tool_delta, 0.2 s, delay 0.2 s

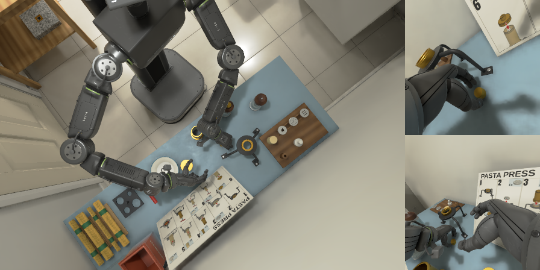R -14 1049 -39, 47 61 64, 80 0 -60, 62, tips 13 2 104, 20 77 105, 5 77 105, -8 34 55, -18 33 50. L 101 1228 66, 0 100 0, -87 0 50, 33, tips 13 -17 104, 19 -62 105, 5 -62 105, -8 -34 55, -18 -33 50. Base. Camera 1255, 0 100 9, 100 0 0

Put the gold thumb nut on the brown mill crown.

R500500500500500500501t500500500i500500500m500500500r500500499l499500499 L502499511500500500501t501500500i500500500m500500500r500500499l500501500 B500500500
